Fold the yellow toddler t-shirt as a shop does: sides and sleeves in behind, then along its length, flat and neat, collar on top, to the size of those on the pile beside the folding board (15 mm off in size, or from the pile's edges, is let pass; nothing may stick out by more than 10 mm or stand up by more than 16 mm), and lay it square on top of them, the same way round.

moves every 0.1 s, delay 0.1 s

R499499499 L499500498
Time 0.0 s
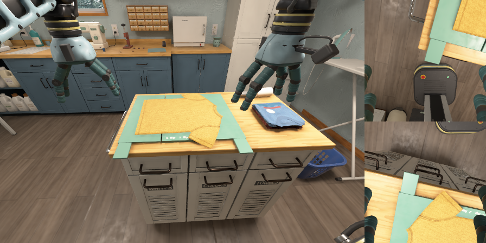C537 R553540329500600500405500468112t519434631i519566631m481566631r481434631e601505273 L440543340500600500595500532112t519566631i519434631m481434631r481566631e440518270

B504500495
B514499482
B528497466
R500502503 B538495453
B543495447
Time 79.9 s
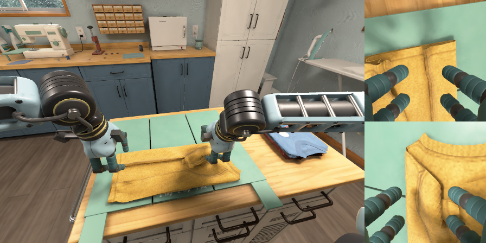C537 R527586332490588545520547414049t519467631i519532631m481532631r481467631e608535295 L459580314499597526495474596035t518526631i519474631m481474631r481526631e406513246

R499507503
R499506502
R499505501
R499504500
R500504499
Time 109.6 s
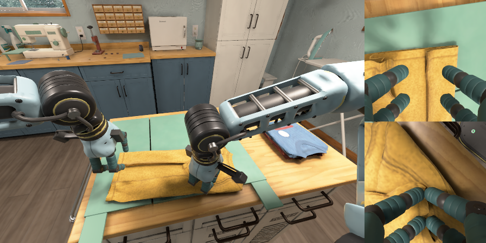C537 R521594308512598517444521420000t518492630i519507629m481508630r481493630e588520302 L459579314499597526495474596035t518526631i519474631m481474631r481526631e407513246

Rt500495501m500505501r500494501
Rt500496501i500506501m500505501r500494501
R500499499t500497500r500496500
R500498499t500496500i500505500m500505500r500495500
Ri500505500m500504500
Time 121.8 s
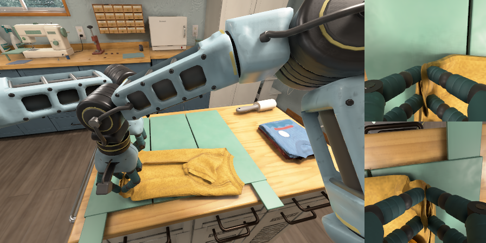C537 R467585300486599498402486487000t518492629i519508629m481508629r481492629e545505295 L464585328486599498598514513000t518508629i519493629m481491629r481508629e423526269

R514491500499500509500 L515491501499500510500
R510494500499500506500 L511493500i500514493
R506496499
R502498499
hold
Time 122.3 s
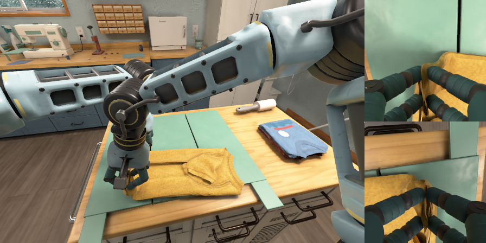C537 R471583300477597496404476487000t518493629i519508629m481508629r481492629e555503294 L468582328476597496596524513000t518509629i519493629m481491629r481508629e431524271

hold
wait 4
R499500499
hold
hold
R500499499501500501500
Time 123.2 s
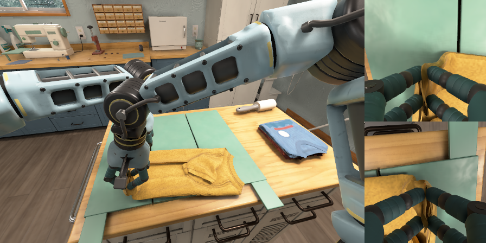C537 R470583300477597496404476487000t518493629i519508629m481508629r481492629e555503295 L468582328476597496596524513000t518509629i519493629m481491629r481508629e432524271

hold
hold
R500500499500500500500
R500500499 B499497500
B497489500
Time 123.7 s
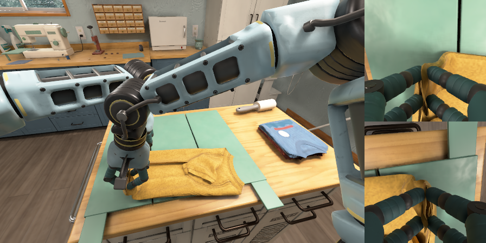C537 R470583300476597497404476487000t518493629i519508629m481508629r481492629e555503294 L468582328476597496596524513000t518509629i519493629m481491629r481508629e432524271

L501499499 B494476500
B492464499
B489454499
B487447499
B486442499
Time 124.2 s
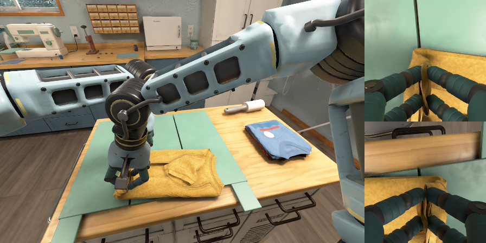C537 R471583300476597497404476487000t518493629i519508629m481508629r481492629e553503294 L468582328477597496596524513000t518509629i519493629m481491629r481508629e430524271

B485440498
B485440499
B486444499
B488450499
B490458499
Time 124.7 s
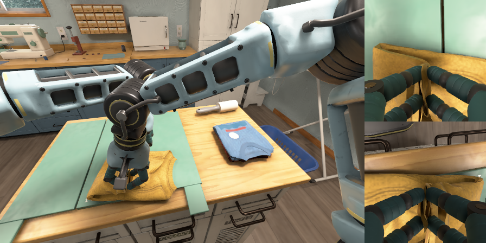C537 R470583300476597497404476487000t518493629i519508629m481508629r481492629e551503294 L468582328476597496596524513000t518509629i519493629m481491629r481508629e428524271

B492468499
B495480499
hold
hold
hold
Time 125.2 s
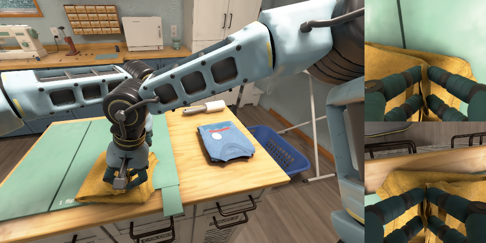C537 R470583300476597497404476487000t518493629i519508629m481508629r481492629e554503294 L467582328476597496596524513000t518509629i519493629m481491629r481508629e431524271

hold
hold
hold
hold
L499500499
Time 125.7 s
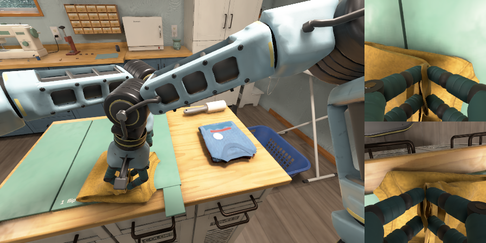C537 R470583300476597497404476487000t518493629i519508629m481508629r481492629e555503294 L468582328476597496596524513000t518509629i519493629m481491629r481508629e432524271

hold
hold
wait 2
Le498506502
Le495514506
Le492522508
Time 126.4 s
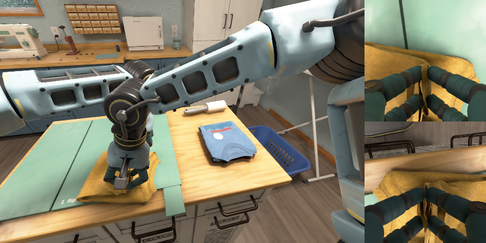C537 R470583300476597497404476487000t518493629i519508629m481508629r481492629e555503294 L468582328476597496596524513000t518509629i519493629m481491629r481508629e432524271

L501500499e492527510
R503501499500500503500 L503501499500500503500e500521509
R506502499500500506500 L506502498500500506500
R509503499499501508500 L510503498499501509500
R510503499499501510500 L512504498499501510500
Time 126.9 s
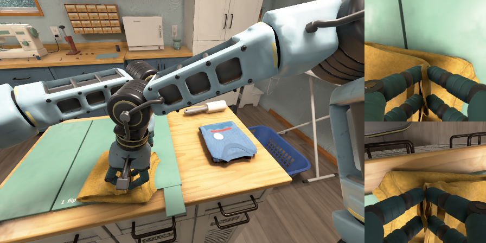C537 R471583300474596497404474487000t518493629i519508629m481508629r481492629e557503295 L469583328474597496596526513000t518509629i519493629m481491629r481508629e431532274

R510504499499501510500 L512504498499501511500
R509505498499501510500 L511505498499501511500
R509505498499501510500 L510505498500501511500
R509505498499501510500 L510505498500501510500
R509505498499500509500 L509505498500501509500m500516492
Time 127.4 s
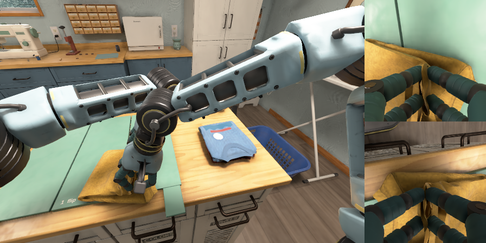C537 R474585300461592496409461489000t518493629i519508629m481508629r481492629e566504296 L473585328461592495591540511000t518509629i519493629m481491630r481508629e440533277

R508506498499500509500 L510506498499501509500
R508506498499500508500 L509506498499501509500
R507507499499501508500 L509507499500501508500
R507507499499501508500 L508507499500501508500
R507507498500501508500 L508507498500501508500
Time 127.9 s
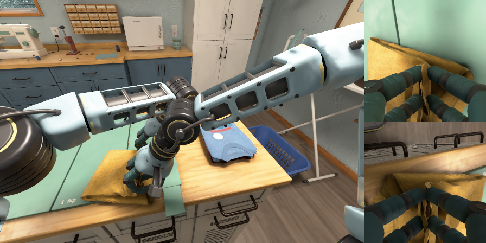C537 R477587300450586494414450490000t518493629i519508629m481508629r481492629e574507297 L476587328449586494586551510000t518509629i519493629m481491630r481507629e448535278

R507507498500501508500 L507507498499501508500
R507507498500501508500 L507507498499501508500
R507508498499500508500 L507508499500501508500
R506508498499500508500 L507508499500501508500
R504506499r500515493 L505506499
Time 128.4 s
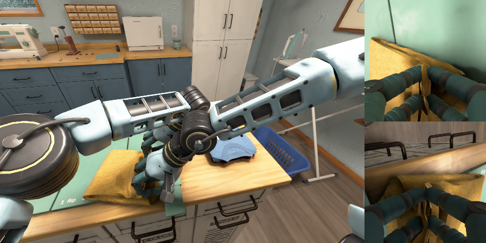C537 R480590300440580494420440492000t518493629i519508629m481508629r481492629e579509297 L479590328440580494579560508000t518509629i519493629m481491630r481507629e456538279

L502503499500500504500
hold
hold
L499500498500500500500
hold
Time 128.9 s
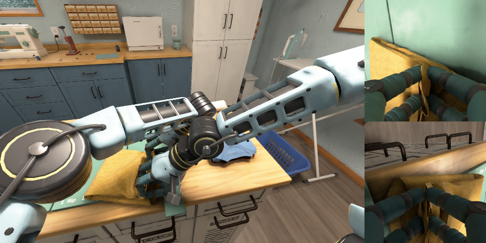C537 R481592300436577493423436492000t518493629i519508629m481509630r481492629e582511298 L480592328436576494576565508000t518509629i519493629m481491630r481507629e461540278

hold
L500499499
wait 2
Ri500486493 L500499499500500499500
R500499498t500503498i500491496m500490495r500509496 Lt500496498i500508496m500510495r500491496
R501499498500500499500t500493501i500504500m500503499r500496500 L500499498500500498500t500506501i500496500m500498500r500504500
R502499499501500498500t500485502i500514502m500513501r500486502 L501498498t500513502i500486502m500488501r500514502
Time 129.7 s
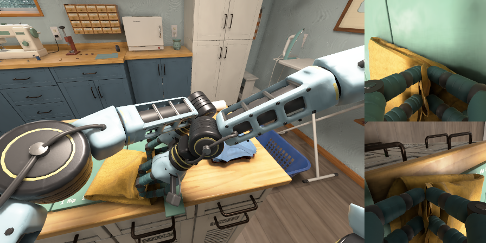C537 R481592300437577493423436492000t518493629i519508629m481509630r481492629e582511298 L480592328436577494577564507000t518509629i519493629m481490630r481507629e460540278

R502498499t500485502i500516502m500515502r500484502 L502498498501500498500t500514502i500483502m500486501r500516502
R503498499501500497500 L503498499501500497500
R504497499500500494500m500506501r500494501 L504497499501500494500i500493501
R506496499500500491500r500498500 L505496499501500491500r500502500
R507494499501500488500 L507494499501500488500
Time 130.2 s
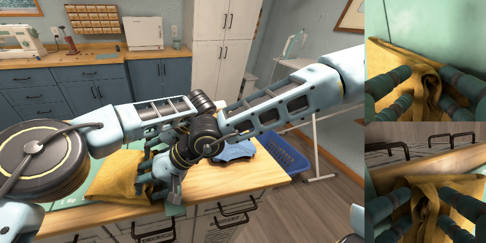C537 R482591300439579494421439492029t518477631i519522631m481522631r481477631e582510297 L481591328439579494579561508029t518523631i519477631m481477631r481522631e459539278

R508492499501500487500 L509493499501500487500
R508492498501500486500 L508492498501500486500e484498502
R507491498501500486500 L507491498501500486500m500501500
R503491499501500486500 L503491498501500486500
R500491499501500486500 L500491499501500486500
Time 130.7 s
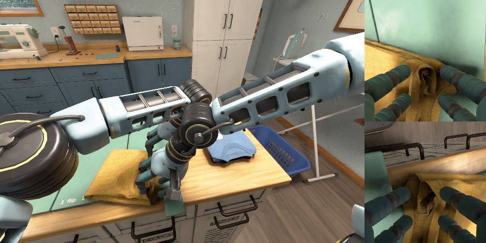C537 R486589300454589495412453491030t518477631i519523631m481523631r481477631e579506294 L485589328454588496588547509030t518523631i519476631m481476631r481523631e454537279

R498491498501500486500 L498491499501500486500
R498491498502500487500 L498491499501500486500
R497491498501500487500 L497490499501500487500
R497491499501500487500 L496490499501500487500
R495490499501500487500 L495490499501500487500
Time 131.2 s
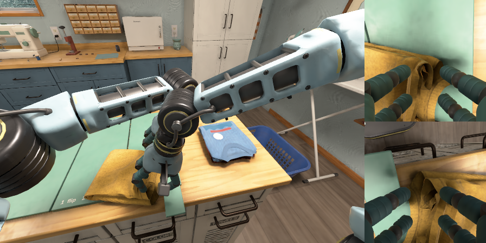C537 R486585300471596497405471491031t518477631i519523631m481523631r481477631e572502292 L486585328471596498595529509030t518523631i519476631m481477631r481523631e444536278

R494490499501500487500 L495491498501500487500
R495493498501500491500 L496493498
L497495498500500494500
hold
L500499499
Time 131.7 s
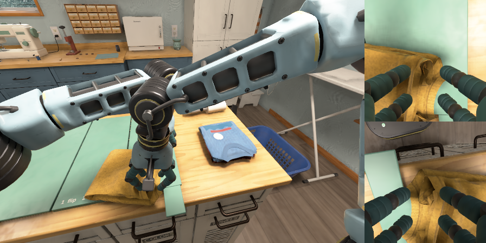C537 R485582300485599498402485490031t518477631i519523631m481523631r481477631e564500291 L484582328485599499598515509030t518523631i519476631m481477631r481523631e436535277

hold
R500499499
R499500499500500499500t500504500i500496500m500495500r500505500 L499500499t500495500i500506500m500504501r500495500
R494502500500500496500 L495502499500500497500
R488504501501501493500t500505500i500496500m500495500 L491504499501501493500t500495500i500506500m500504500r500495500
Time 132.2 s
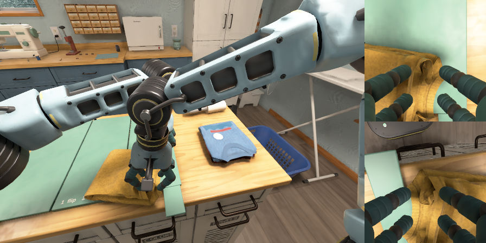C537 R485582300486599498401486490028t518478631i519522631m481521631r481479631e563500291 L484582328487599499599513509026t518521631i519479631m481479631r481521631e436535277

R483506502501502490500t501500500i500499500m500499500r500501500 L487506498501501490500t500498499i500504499m500503499r500497499
R482507502501502489500t500504499i500494498m500494498r500506498 L486507498501502489500t500495499i500507498m500508498r500493498
R483507501501502489500t500502500i500498500m500499500r500501500 L486507498500502489500t500498499i500503499m500503499r500497499
R485507501501502489500t500503499i500496499m500495499r500504499 L488507498500502489500t500496499i500506498m500506498r500494498
R487507501501502489500t500503499i500496499m500495499r500505499 L490507498501501489500t500501501i500497501m500498501r500502501
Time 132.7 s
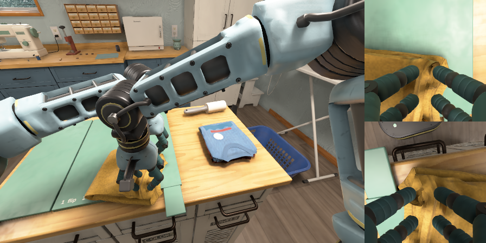C537 R479585301500600500400500493018t518483630i519517630m481516630r481484630e551501291 L480585328500600500600500507013t518515630i519486630m481485630r481515630e427538275

R489507501501502489500t500501500i500499500m500498500r500501500 L491507498501501489500t500502501
R491507500501502489500t500503500i500496499m500496499r500504499 L493507499501502489500
R494508499501501490500t500498501i500502501m500504501r500496501 L495507499500502489500
R496508499501501494500 L498507499500502494500
R499508499500501499500r500496501 L500508499500501498500
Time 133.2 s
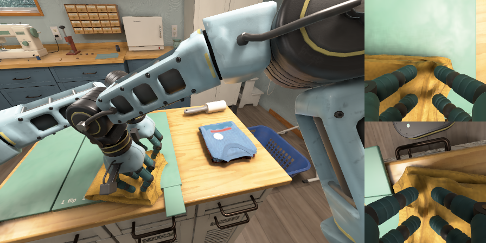C537 R476588301515599501401515495014t518485630i519515630m481513630r481486630e538504290 L477588327514599501599485505017t518517631i519483631m481484631r481516631e417543272

R501508499500500503500i500502501 L501508499500500503500
R502508499500500505500 L502508499500500505500
R502508499500500506500 L502508499500500506500
R501507499500500506500 L501507499500500506500
R502506499500500506500 L501506499500500505500
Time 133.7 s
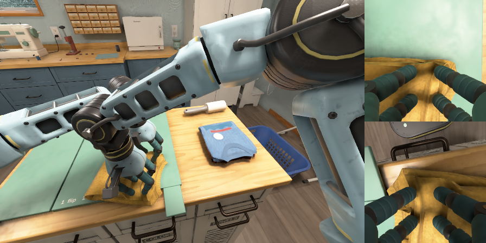C537 R476591301511599501401511496018t518483631i519517631m481516631r481483631e538504290 L477591327511599501599489504018t518517631i519483631m481483631r481516631e417544273

R502504499500500505500e507498500 L501504499500500505500
R501502500500499504500e505498500 L501503500500499504500
R500501502 L500502501
R500501504500498502500 L499501503500498502500
R500501505m500501500 L497500505
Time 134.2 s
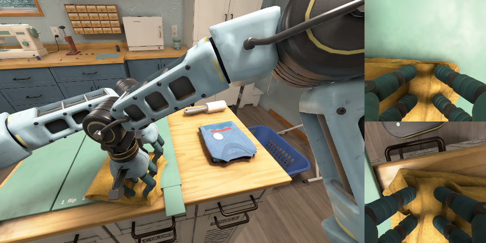C537 R476593301505600500400505495018t518483631i519517631m481516631r481483631e540504291 L477593328505600500600495505018t518517631i519483631m481483631r481516631e420544274

R499500507500498501500 L497500507500498501500
R499500507500498501500 L496500508m500499500
R499500508500498501500 L496500508500498501500
R500500508500498501500 L496500508500498501500
R500500508m500501501 L497500507500498501500
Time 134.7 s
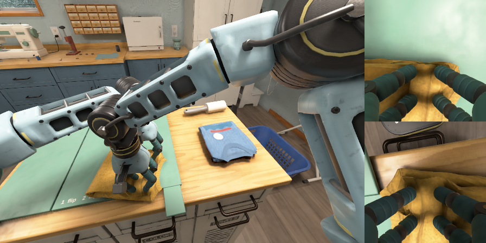C537 R475593304504600500400504492018t518483631i519517631m481517631r481483631e541505292 L475593331504600500600496508018t518517631i519483631m481483631r481516631e421543275

R501500507500498500500 L498500507501497500500
R502500507500497500500m500501501 L498500507
R503500507 L498500507501497500500
R503500507500497500500 L499500507500497500500
R504500508500497500500 L499500508500497500500
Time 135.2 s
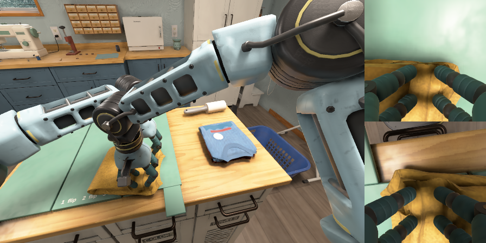C537 R475593308503600500401503489018t518483631i519517631m481518632r481483631e542506294 L474593334504600501599496511018t518517631i519483631m481483631r481516631e423544275

R504500508 L500500508
R504500508501498500500 L500500507500498500500
R503500505501498500500 L500500505
Lm500499501
Li500499500
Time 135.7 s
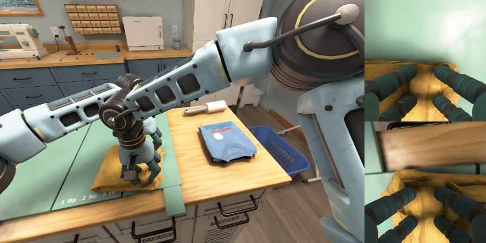C537 R477593310503600501401503485018t518483631i519517631m481518632r481483631e543506295 L474593337504600500599496514018t518517631i519483631m481483631r481516631e425544276

R501500500m500500499
hold
Rm500499499
Ri500500501
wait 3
Li500501500m500499500
Rm500499501
hold
Ri500500499
hold
R503500500 L502500500500499500500
R507500502500499500500 L506500502
R512500503500498500500 L510500503500498500500
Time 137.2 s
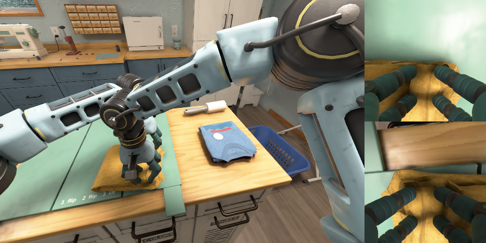C537 R477593311503600501401503485018t518483631i519517631m481517632r481483631e543506295 L474593337504600500599496515018t518517631i519483631m481483631r481516631e426544276

R515500504500497500500m500500499 L512500504501497500500m500500499
R516500505500497500500 L513500505501497500500
R515500505500497500500 L513500504501497500500
R515500505m500501500 L512499504500497500500
R515500504500497499500 L513500504500497500500
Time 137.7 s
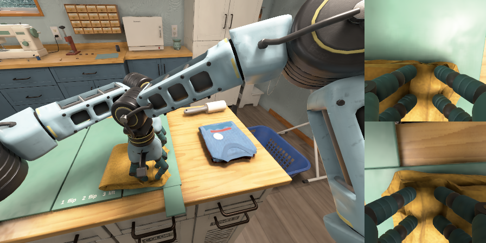C537 R482593313503600501402503482018t518483631i519517631m481517631r481483631e548506296 L478593339504600501598496518018t518517631i519483631m481483630r481516631e430544278

R515500504500497499500 L512500504500497500500
R514500504500497500500 L512500504m500500501
R514500504500497500500 L512500503501498500500
R513500503500498499500 L511499503501498499500
R513500503501498498500 L511499503501498498500
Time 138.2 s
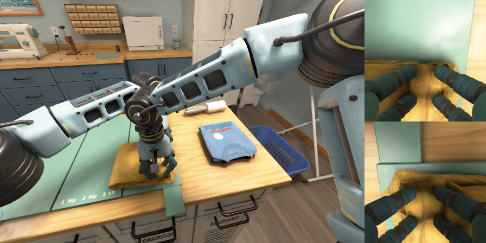C537 R487593315503600501403503478018t518483631i519517631m481517631r481483631e553505296 L483593341503600501598497522018t518517631i519483631m481483631r481516631e436544279

R513500503501499497500 L511499503501498498500
R512499503501499497500 L511500502501498497500
R512499502501499497500 L511500502
R512500502501498497500i500500501 L511500502501499497500
R512500502 L510499501501499497500m500501500
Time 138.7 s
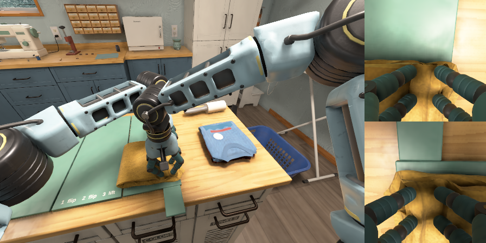C537 R492593316506600502403506476018t518483631i519517631m481517631r481483631e555505296 L487593342506600502597494524018t518517631i519483631m481483631r481516631e439544280

R512500502500498497500 L510499501
R511499501i500499500 L510499501501498498500
R509499501500499497500m500500501 L509500501500498498500
R506500500 Li500500501
hold
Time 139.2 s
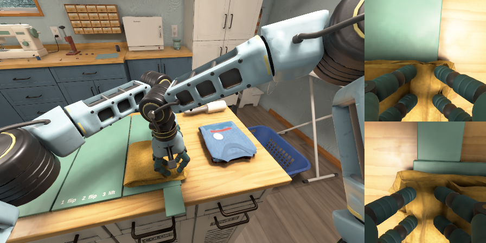C537 R497593318509600502404509474018t518483631i519517632m481517631r481483631e558504296 L491593343509600503596490526018t518517631i519483631m481483631r481516631e441545280

R501500499
hold
hold
R500498499i500499499 L500497499
R500495499m500500499 L500495499i500500499m500499500
R500493499 L500493499
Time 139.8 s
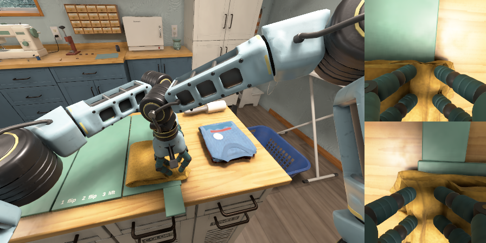C537 R498592318510599502404511474018t518483631i519517631m481517632r481483631e558504296 L492592344510599502596490527018t518517631i519483632m481483631r481516631e442545280

R500492499500500501500t500494500i500506499m500507499r500494500 L500492498t500506500i500494499m500494500r500506500
R501492499499501506500t500493500i500507500m500507500r500493500 L500492498500501501500t500507500i500493500m500493500r500508500
R502491498498501512500 L500492499500502503500
R503491497497502517500 L500492499500502504500
R505491497496502519500 L500493499499502504500
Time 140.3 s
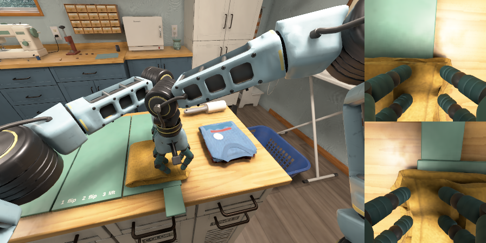C537 R498589318503600501403503474030t518476631i519522631m481523631r481477631e562504295 L492590343508600502596491526030t518524631i519477631m481477631r481523631e443544280

R505491496496502520500i500501500 L499493499499502504500
R505491495495502520500 L499494499499502505500
R505491494495502520500e548520501 L498494499499502505500
R506491493496502519500e548526502 L499495498499502505500
R505493495497502514500e536522502 L498496498
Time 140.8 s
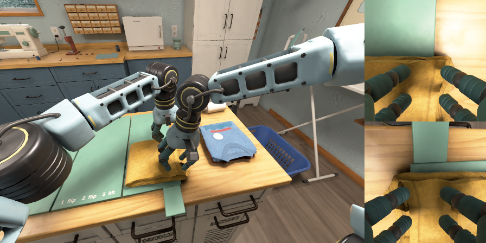C537 R499586316476597495406475478031t518476631i519523631m481524631r481476631e580508296 L492587344502600500597498523031t518524631i519476631m481476631r481524631e448542280

Re520514502
R500498498
L498499499
hold
hold
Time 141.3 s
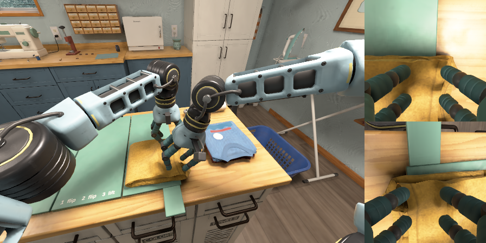C537 R500585315467594493408466480031t518476631i519523631m481524631r481476631e589513296 L491587343500600500597500522031t518524631i519476631m481476631r481524631e450541280

hold
hold
hold
R497500498 L497500498 B500499500
R496500498 L496500497 B500497499
R495499498 L495500497 B500496499
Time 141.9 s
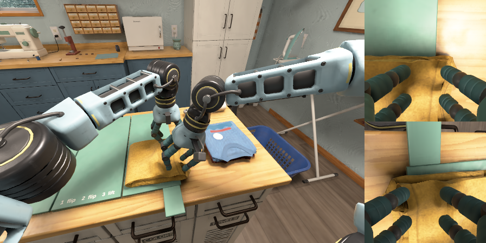C537 R500585315467594493408466480031t518476631i519524631m481524631r481476631e589513296 L491587344500600500597500522031t518524631i519476631m481476631r481524631e450541280

R494499498500499500500 L494499497 B500496499
R492499497 L492499497 B499495499
R490500496 L489499496 B499494499
R489499496 L488499496 B499493499
R488499496 L487500496 B500492498
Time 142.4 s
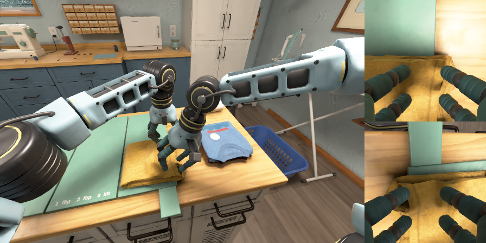C537 R497585314467594492408466479031t518476631i519524631m481524631r481476631e586512297 L488586343500600500597500522031t518524631i519476631m481476631r481524631e446541280

R486500496 L485500496 B500491498
R485500496 L484500495500499500500 B499490498
R484500495500499500500 L483499494 B499489498
R483499494 L482499494 B499488498
R482499495 L481499494 B499488498
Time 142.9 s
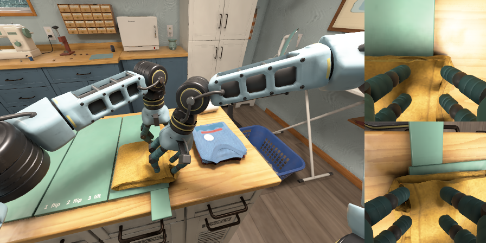C537 R492585313467594492408466479031t518476631i519524631m481524631r481476631e581511298 L482586341500600500597500523031t518524631i519476631m481476631r481524631e439541279

R480499495 L480500494 B499488497
R479499494 L478500494500499500500 B499487497
R478500493500499500500 L477499493 B499486497
R478500494 L477499493 B499485497
R477500493 L477499493 B499485497
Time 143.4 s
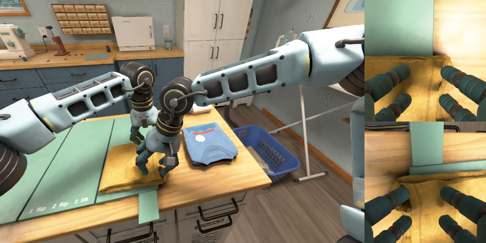C537 R484585311467594492408466478031t518476631i519524631m481524631r481476631e573510300 L474587339500600500597500524031t518524631i519476631m481476631r481524631e430541277

R476499493500499501500 L476500493500499500500 B499485497
R475499492 L474500492 B499484497
R475499493 L473500492 B499484497
R475500493501499500500 L474499492500499500500 B499484497
R475500493 L474499492 B499483496
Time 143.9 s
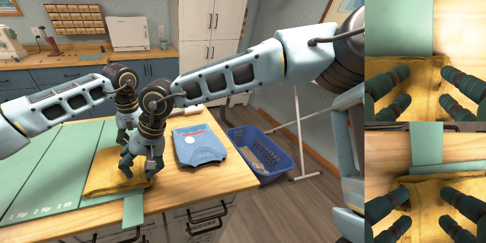C537 R474585309467594491409466477031t518476631i519524631m481524631r481476631e564509300 L464587336500600501597500525031t518524631i519476631m481476631r481524631e421541274

R474500492 L473499492499499500500 B499483496
R475499492500499501500 L473499492 B499483497
R474499492 L473500491500499500500 B498483497
R474499492500499501500 L473500491500499500500 B498483497
R474500491 L474499491 B499483496
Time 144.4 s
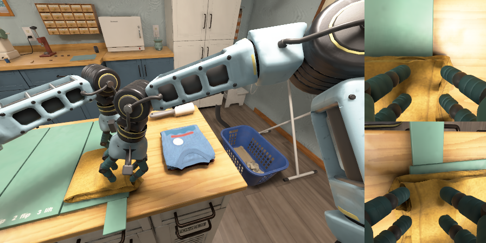C537 R464585306467594491409466476031t518476631i519524631m481524631r481476631e554509300 L454587333500600500597500526031t518524631i519476631m481476631r481524631e413541269

R474500492500499500500 L474499492 B499483496
R475500492 L474500492500499500500 B499484497
R475499492500499500500 L474500492 B499484497
R475499491 L474499491 B499484497
R476499492500499501500 L475499492500499501500e487497488 B499484497
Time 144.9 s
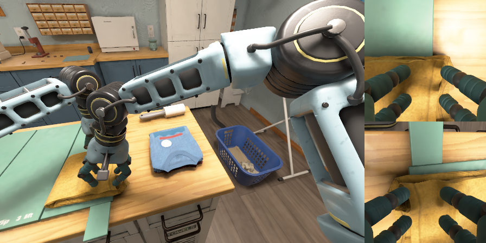C537 R454585302468594491409467475031t518476631i519524631m481524631r481476631e545510300 L443587330501600501596499527031t518524631i519476631m481476631r481524631e405542264

R477500492 L476499492 B499485497
R478500493500499501500 L477499492499499501500 B499485497
R479500493 L477500492499499500500 B499486497
R480499493 L479499492500499500500 B499486497
R480499493500499500500 L480499493500499500500 B499487497
